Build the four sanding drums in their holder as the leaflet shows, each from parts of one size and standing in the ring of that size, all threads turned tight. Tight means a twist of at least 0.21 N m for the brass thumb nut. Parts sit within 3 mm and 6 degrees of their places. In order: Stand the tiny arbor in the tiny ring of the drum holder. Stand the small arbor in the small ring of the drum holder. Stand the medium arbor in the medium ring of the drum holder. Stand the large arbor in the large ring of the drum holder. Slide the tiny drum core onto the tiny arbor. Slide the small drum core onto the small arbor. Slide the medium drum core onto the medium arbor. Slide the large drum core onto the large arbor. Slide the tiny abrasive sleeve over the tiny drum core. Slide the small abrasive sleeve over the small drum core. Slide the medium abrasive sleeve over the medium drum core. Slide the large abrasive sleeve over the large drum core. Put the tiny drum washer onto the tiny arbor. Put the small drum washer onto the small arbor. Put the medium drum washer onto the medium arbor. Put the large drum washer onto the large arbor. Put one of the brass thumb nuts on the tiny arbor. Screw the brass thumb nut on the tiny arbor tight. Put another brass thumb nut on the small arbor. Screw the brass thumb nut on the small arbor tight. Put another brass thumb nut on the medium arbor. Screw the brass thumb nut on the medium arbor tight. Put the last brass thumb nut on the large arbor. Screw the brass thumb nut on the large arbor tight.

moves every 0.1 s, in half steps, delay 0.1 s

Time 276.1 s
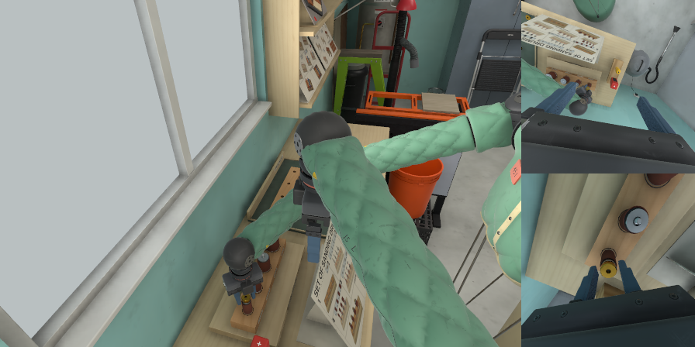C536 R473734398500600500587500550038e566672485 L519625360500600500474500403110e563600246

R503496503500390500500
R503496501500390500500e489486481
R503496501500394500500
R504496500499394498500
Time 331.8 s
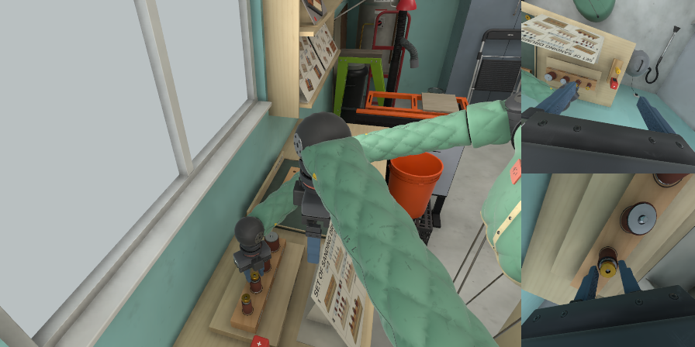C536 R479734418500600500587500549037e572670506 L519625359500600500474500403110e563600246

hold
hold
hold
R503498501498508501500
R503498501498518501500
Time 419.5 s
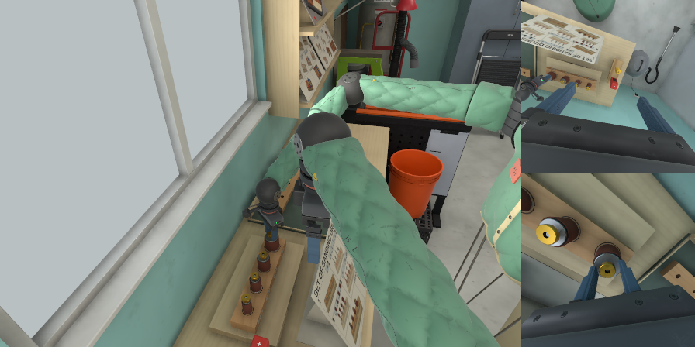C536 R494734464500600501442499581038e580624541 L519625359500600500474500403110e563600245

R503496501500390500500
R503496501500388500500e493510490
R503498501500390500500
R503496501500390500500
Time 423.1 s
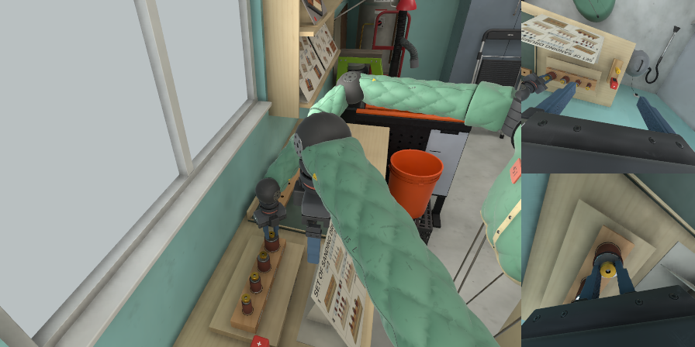C536 R495735464501600499590500544027e580623540 L519625359500600500474500403110e563600245

hold
hold
R503496501500502500500
R503496501500518500500
R503496501500532500500
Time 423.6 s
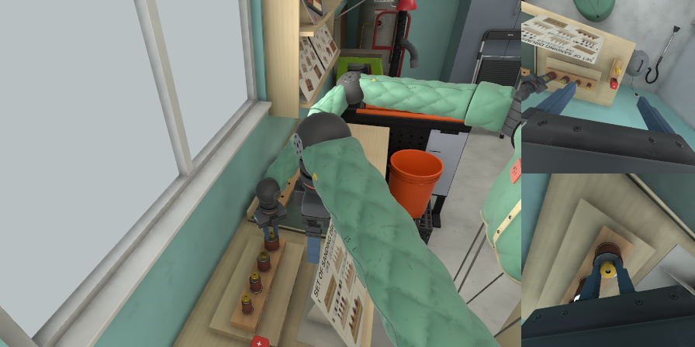C536 R495735464501600499589500545027e580623540 L519625359500600500474500403110e563600245

R503496503500524500500
hold
hold
R503496501500512500500
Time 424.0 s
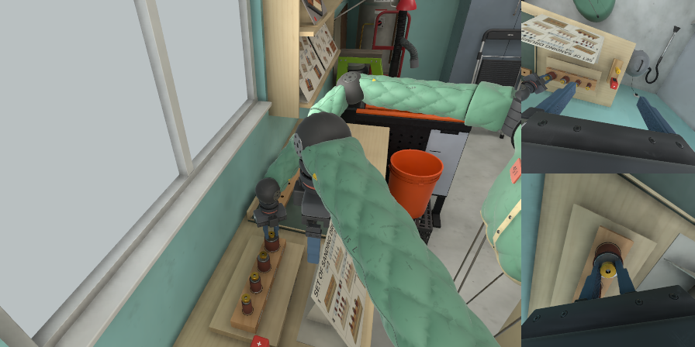C536 R495735464501600499595500531027e580623541 L519625359500600500474500403110e563600245

R503496501500520500500
R503496501500516500500
hold
hold
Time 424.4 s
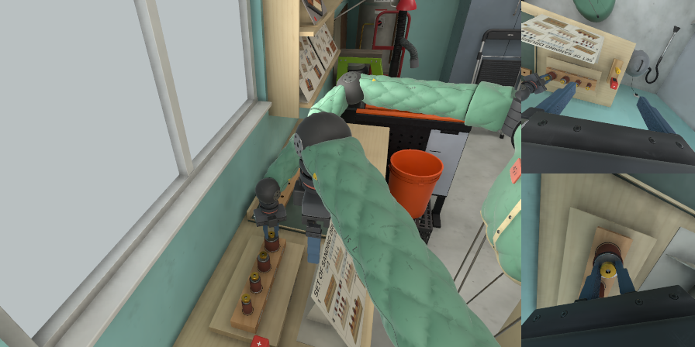C536 R494735464501600499597499523027e580623541 L519625359500600500474500403110e563600245

R504496500500500500510
hold
hold
hold
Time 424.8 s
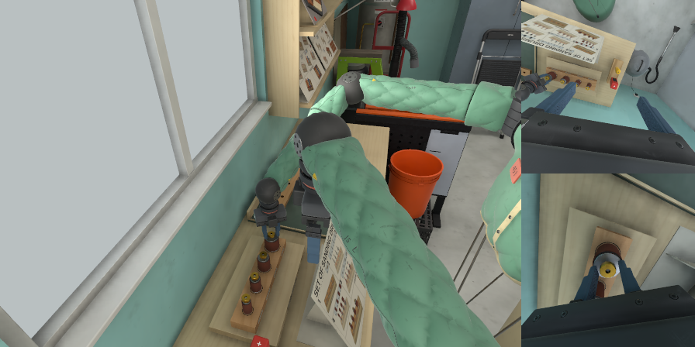C536 R495735464501600499597499523037e580623541 L519625359500600500474500403110e563600245

R503498503501496502500
R502498504501472502500
R501496502501450502463
R503496501501462502500
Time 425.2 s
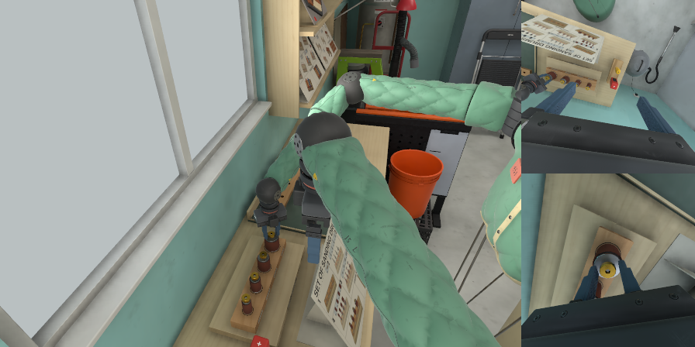C536 R495734464500600500593500536037e580623541 L519625359500600500474500403110e563600245

hold
hold
R503496501500502500500e489504485
R503496501500510500500
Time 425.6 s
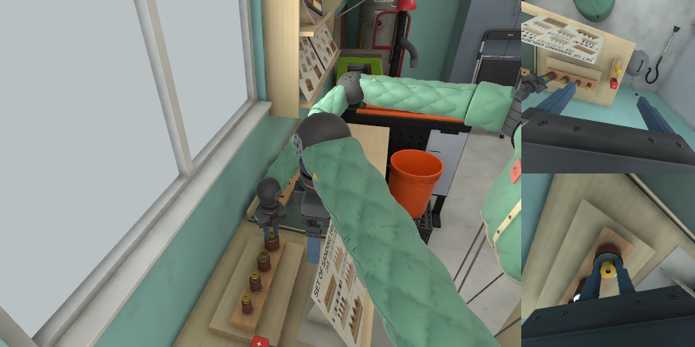C536 R494734464500600500588500547027e580623541 L519625359500600500474500403110e563600245

R503496501500516500500
R503496503500520500500
R503496503500522500500
R503496501500514500500
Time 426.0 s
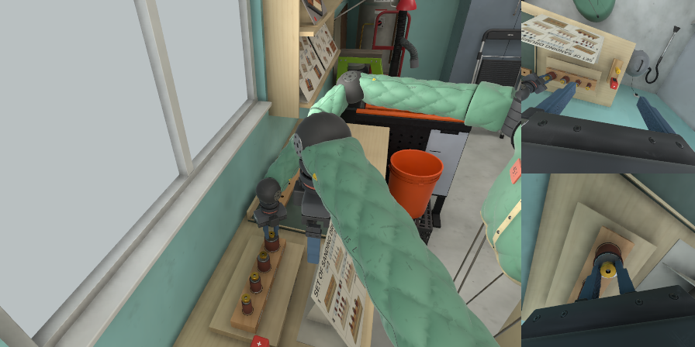C536 R494734464500600500593500536027e580622540 L519625359500600500474500403110e563601245

hold
hold
R503496501500502500514
hold
hold
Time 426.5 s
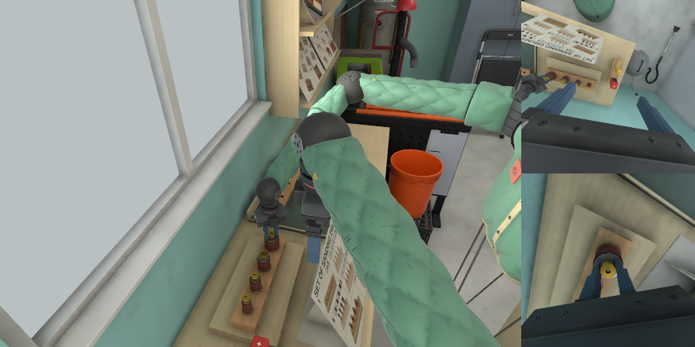C536 R494734464500600500594500533027e580622540 L519625359500600500474500403110e563601245

hold
hold
hold
R503492501
R503486501
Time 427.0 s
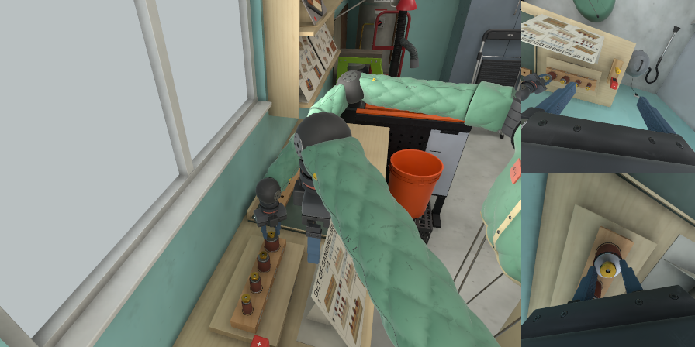C536 R494734464500600500595500532041e580622540 L519625359500600500474500403110e563601245

R503478503
R503470503
R507458510
R510446522
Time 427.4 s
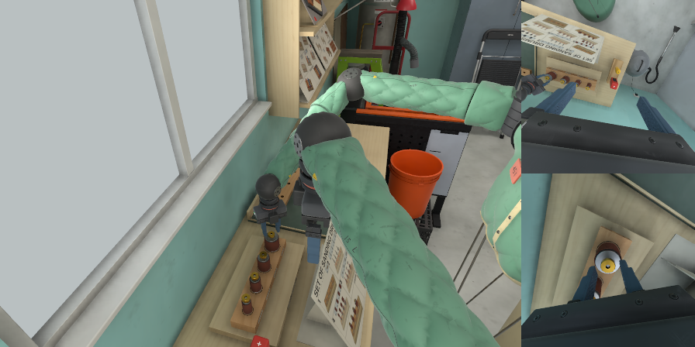C536 R495729464500600500595500532041e580620541 L519625359500600500474500403110e563601245

R516436537
R519428544
R520434546e520468522
R518442542e520474520
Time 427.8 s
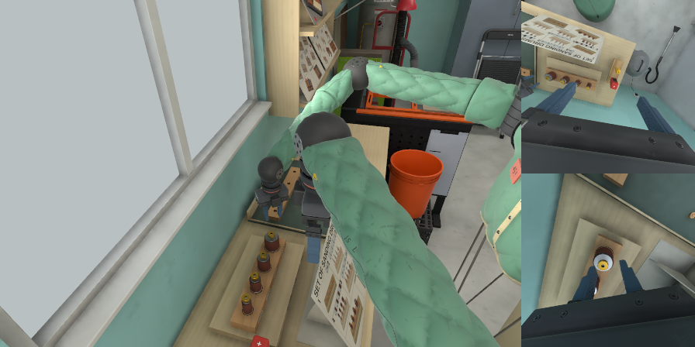C536 R498715472500600500595500532041e586612548 L519625360500600500474500403110e563601245

R516452532
R513460529
R509472520 L503498501
R506480515
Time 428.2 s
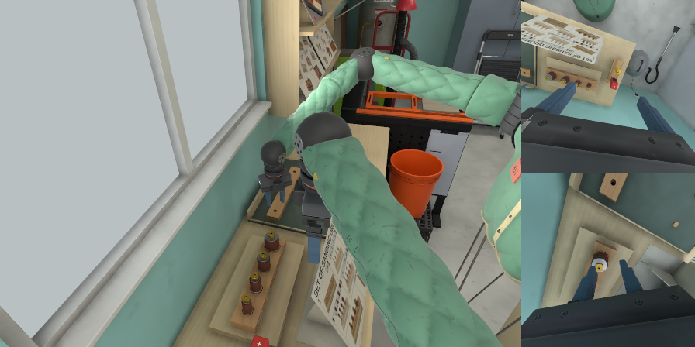C536 R500706479500600500595500532041e593606554 L519625359500600500474500403110e563600245

R506488508
hold
hold
hold
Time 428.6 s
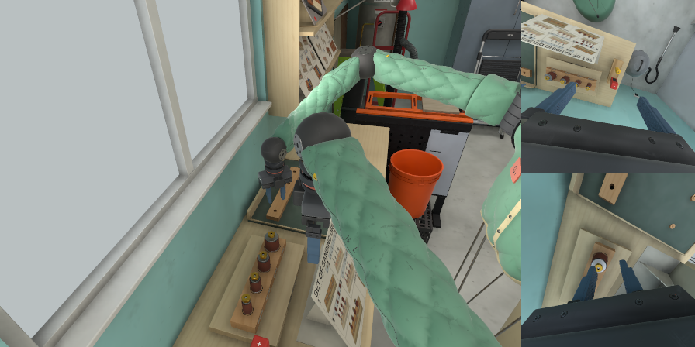C536 R501704480500600500595500532041e594605556 L519625359500600500474500403110e563600245

hold
hold
hold
hold
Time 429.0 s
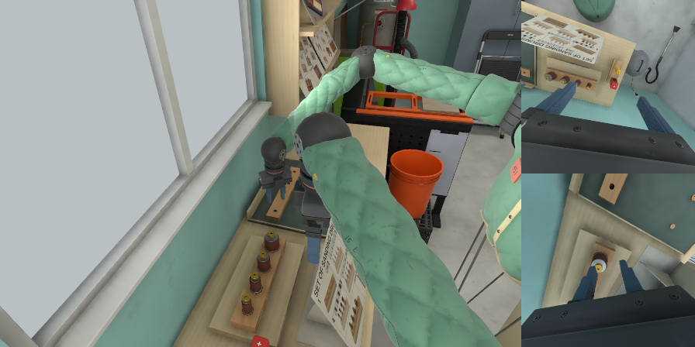C536 R501704480500600500595500532041e594605556 L519625359500600500474500403110e563600245

hold
hold
hold
hold
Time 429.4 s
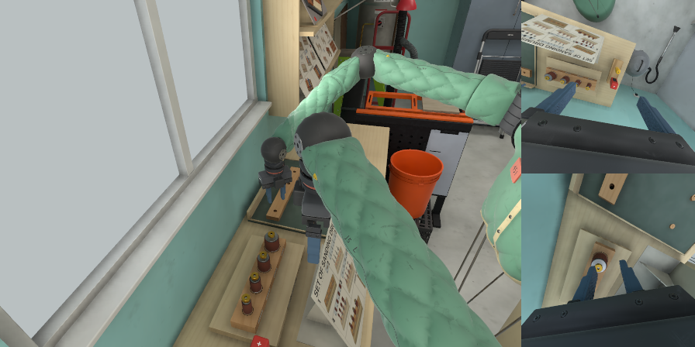C536 R501704480500600500595500532041e594605556 L519625359500600500474500403110e563600245

done
